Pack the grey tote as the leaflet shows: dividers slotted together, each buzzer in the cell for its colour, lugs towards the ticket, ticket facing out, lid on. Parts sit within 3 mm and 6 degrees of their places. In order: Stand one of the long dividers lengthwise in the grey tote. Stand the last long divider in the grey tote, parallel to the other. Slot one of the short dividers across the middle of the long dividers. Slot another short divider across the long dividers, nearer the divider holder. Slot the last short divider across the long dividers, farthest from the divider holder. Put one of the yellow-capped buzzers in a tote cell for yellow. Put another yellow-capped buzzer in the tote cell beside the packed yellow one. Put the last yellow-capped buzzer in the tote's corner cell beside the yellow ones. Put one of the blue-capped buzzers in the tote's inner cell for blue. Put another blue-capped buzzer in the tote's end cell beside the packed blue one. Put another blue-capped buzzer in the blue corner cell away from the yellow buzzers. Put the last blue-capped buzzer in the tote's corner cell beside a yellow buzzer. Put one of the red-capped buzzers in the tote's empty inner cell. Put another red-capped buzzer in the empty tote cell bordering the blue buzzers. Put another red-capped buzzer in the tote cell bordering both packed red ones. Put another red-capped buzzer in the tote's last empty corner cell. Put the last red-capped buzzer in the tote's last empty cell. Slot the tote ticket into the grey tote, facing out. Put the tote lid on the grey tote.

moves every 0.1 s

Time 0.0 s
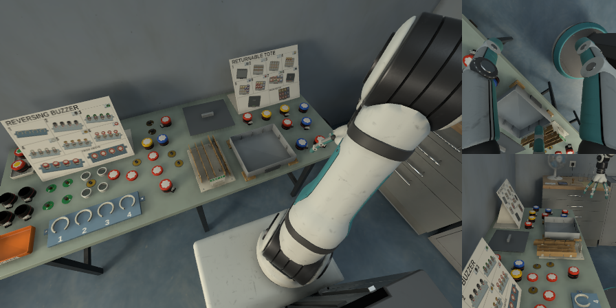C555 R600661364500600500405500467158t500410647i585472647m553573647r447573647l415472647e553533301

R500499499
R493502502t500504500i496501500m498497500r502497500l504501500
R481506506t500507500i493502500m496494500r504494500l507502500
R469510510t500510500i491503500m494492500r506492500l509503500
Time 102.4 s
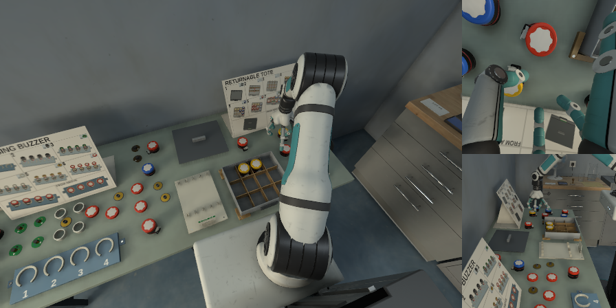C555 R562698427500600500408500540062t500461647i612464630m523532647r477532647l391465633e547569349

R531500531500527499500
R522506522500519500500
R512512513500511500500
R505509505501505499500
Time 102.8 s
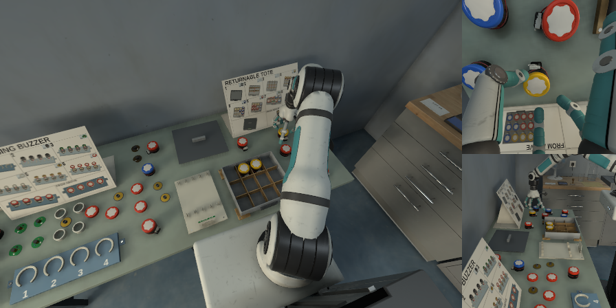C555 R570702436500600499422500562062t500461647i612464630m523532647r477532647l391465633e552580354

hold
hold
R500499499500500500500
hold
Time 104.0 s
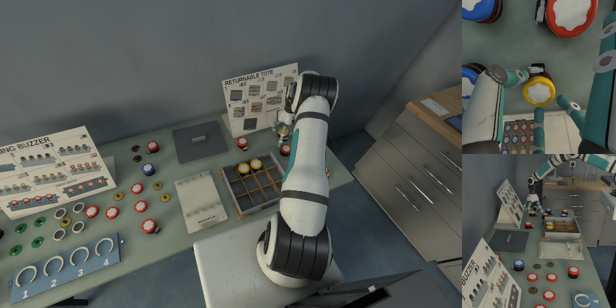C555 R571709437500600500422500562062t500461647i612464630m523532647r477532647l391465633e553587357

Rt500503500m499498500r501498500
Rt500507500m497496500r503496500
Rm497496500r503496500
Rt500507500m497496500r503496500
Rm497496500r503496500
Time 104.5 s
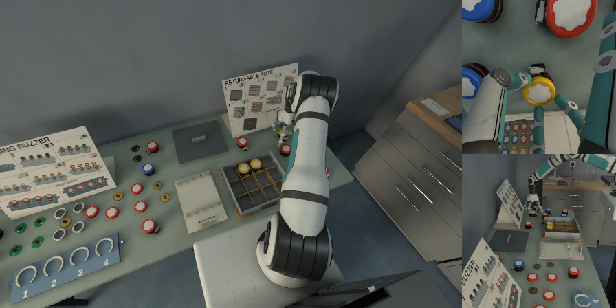C555 R571709437500600500422500562051t500468648i612464630m520528647r479528647l391465633e553587356

Rt500503499m499499500r501499500
Rt500504498i498501502m499498499r502498499l497499497
Ri496501504l498500498
Ri495501504l499500499
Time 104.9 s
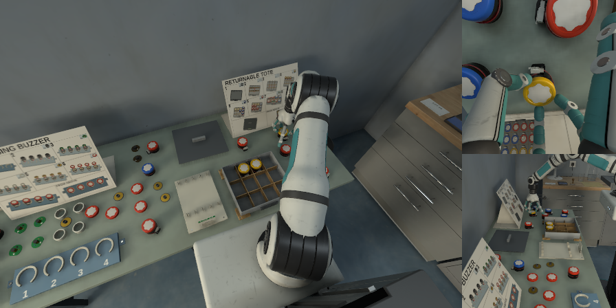C555 R571709437500600500422500562051t500469647i610464632m520528647r480528647l392465634e553587356

Rt500503499i497501502
hold
Ri498501501m498498499l498499498
hold
R499499498
hold
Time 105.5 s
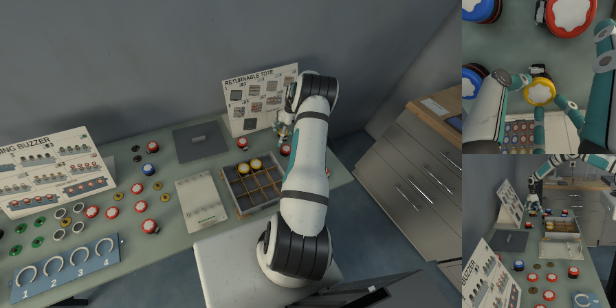C555 R571709437500600500422500562051t500469647i605466635m520528647r480528647l394466636e553586356

hold
hold
R500485499
R499471498
R493463493
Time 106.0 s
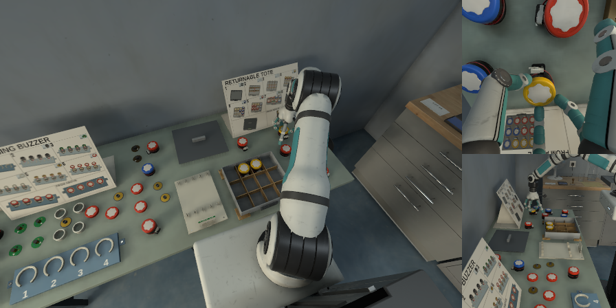C555 R570703437500600500422500562051t500469647i605466635m520528647r480528647l394466636e552582355

R486465486500500501500
R474476476501499501500
R464491466501499502500
R460498462501499502500
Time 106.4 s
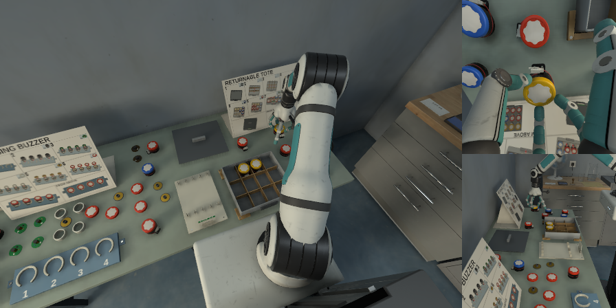C555 R560694427498600502421498562051t500469647i605466635m520528647r480528647l394466636e547567348

R460499462501499502500
R460499461501499502500
R460499461501499502500
R460498462501499502500
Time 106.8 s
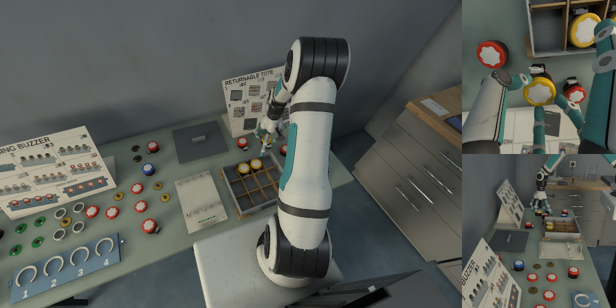C555 R542694410496600504420494560051t500469647i605466635m520528647r480528647l394466636e539555340

R460498462501499502500
R460499462501499502500
R461499462501499503500
R461499462501499503500
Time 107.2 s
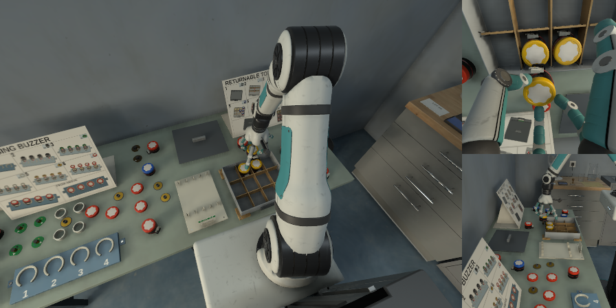C555 R524693394493600506420491559051t500469647i605466635m520528647r480528647l394466636e532548332

R461499462501499502500
R461499462501499502500
R463500464501499502500
R472503472501499502500
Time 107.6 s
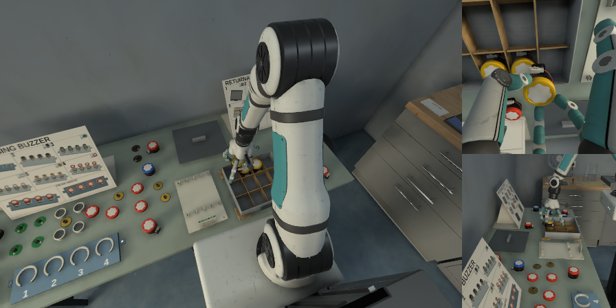C555 R507694378491599508419488558051t500469647i605466635m520528647r480528647l394466636e524543324

R482506482
R492504491
hold
hold
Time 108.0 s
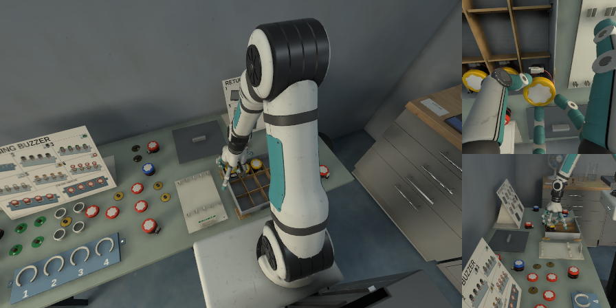C555 R501695373490599509419487557051t500469647i605466635m520528647r480528647l394466636e521543323

hold
hold
hold
R501500500
hold
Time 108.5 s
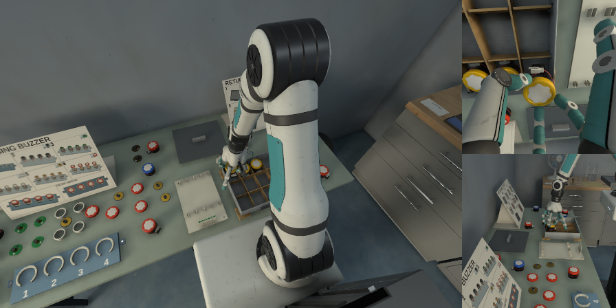C555 R501695373490599508419487557051t500469647i605466635m520528647r480528647l394466636e521543323

hold
hold
R502505500501499501500
R502512501501499502500
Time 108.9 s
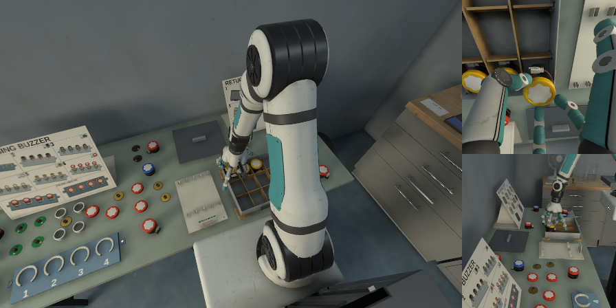C555 R502697373489599509419486557051t500469647i605466635m520528647r480528647l394466636e521543324

R502514501
R501513500
R501511499
R501509499t500502499l498499498
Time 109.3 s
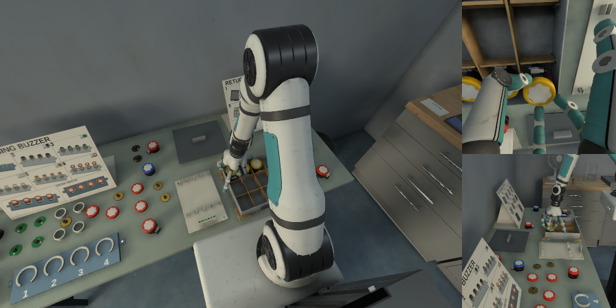C555 R502703374488599509419485557051t500469647i605466635m520528647r480528647l394466636e520547329

R501505499t500501500m499499500r500499500l499500499
Rt500499500m500501500r500501500l499500500
Rm501501500r500501500
Rt500499500m501501500r499501500
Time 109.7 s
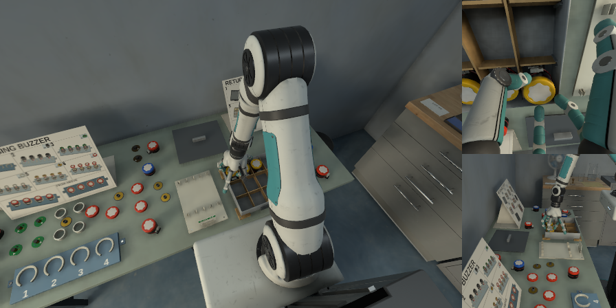C555 R502704374488599509419485557053t500468647i605466635m520529647r479529647l395466636e520548330

Rt500499500m501501500r499501500
Rt500496500i504499497l496499497
Rt500497499i505498496r500500499l495498495
Rm500499499r500499499l495498495
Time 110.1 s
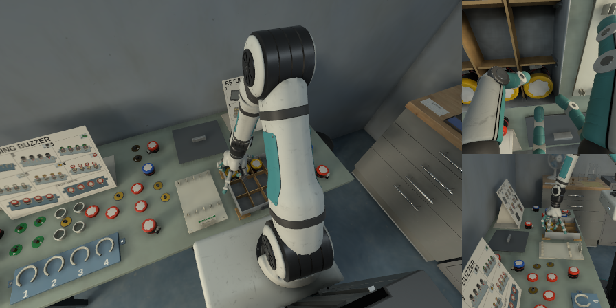C555 R502704374488599509419485557056t500464647i609465632m521530647r479530647l391465633e520548330

Ri504499497l497499497
Ri503499498r500499500
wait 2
R495488499500496500500l496499496
R486479500501491499500
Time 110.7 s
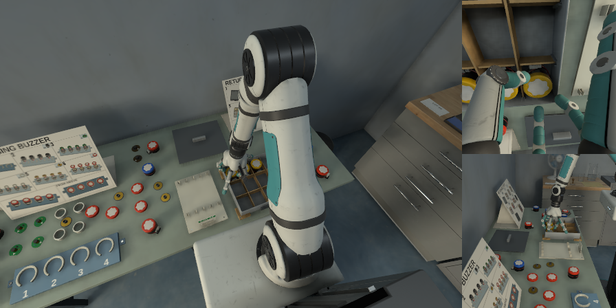C555 R501702373488599509418485555055t500464646i613463629m521528646r479529647l390465632e520547329

R470483500502483498500
R455493502502475496500t500498500m501502500r499502500
R448499504501472496500t500497500m502503500r498503500
R448500504501472496500
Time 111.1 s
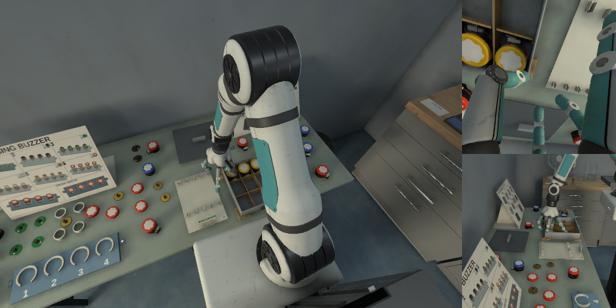C555 R483698375490599508403489524059t500462646i613463629m522530646r478530647l390465632e511547326

R449499503501472497500
R448498502501472497500
R448499503501472497500
R449499504501472497500
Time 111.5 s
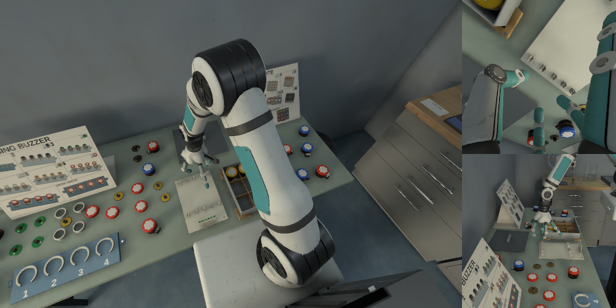C555 R460698376494600505402495480062t500461646i613463629m523531646r477531647l390465632e499552325

R449499504500472498500
R449499503500472498500
R449499503500472498500
R449499503500472498500
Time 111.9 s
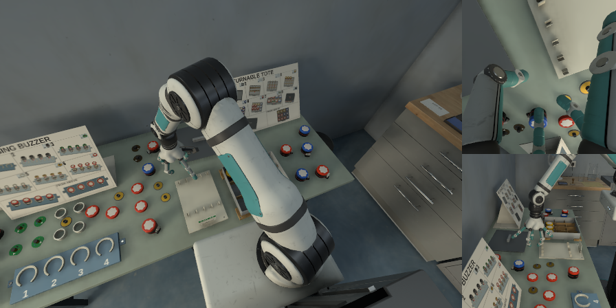C555 R437698378496600503420499441062t500461646i613463629m523531646r477531647l390465632e487561326

R449499503500472498500
R449499503500472499500
R449498503499472499500
R453500503499474499500
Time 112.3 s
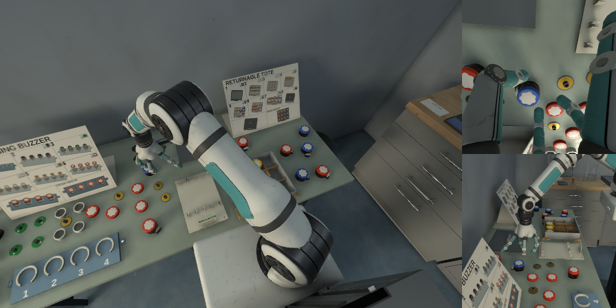C555 R413698379499600501452500412062t500461646i613463629m523531646r477531647l390465632e476574326

R466507502499481499500
R481512501500489500500
R492508500500495501500
hold
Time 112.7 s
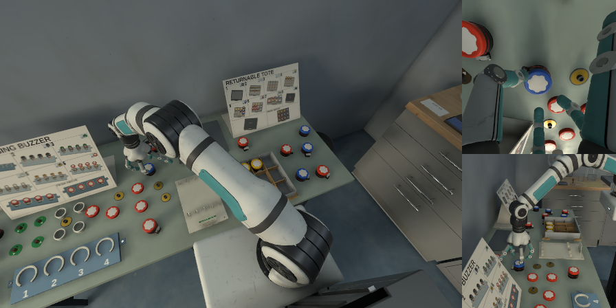C555 R403702380500600500471500404062t500461646i613463629m523531646r477531647l390465632e471584327

hold
hold
hold
hold
R502507501501501500500
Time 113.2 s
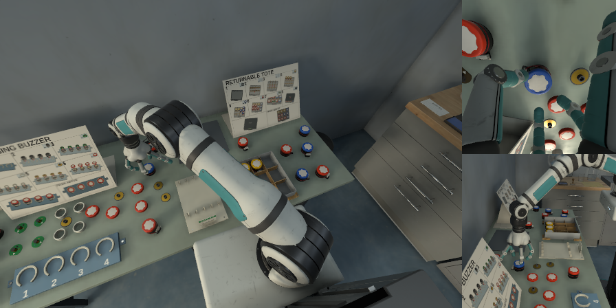C555 R403702380500600500471500404062t500461646i613463629m523531646r477531647l390465632e471584327

R502514502
R502516501500501500500
R502514500
R501507500
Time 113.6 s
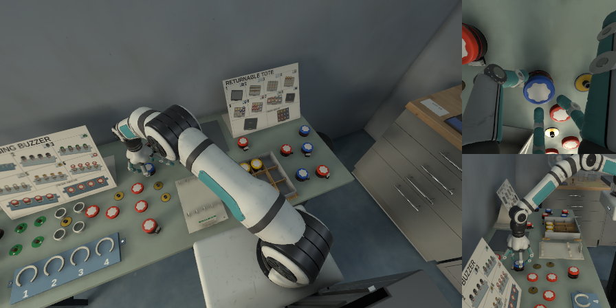C555 R403709381500600500470500405062t500461646i613463629m523531646r477531647l390465632e470589328

hold
hold
Rt500501500m499499500r501499500l497499497
Rt500505500m497497500r503496500
Rt500508500m495494500
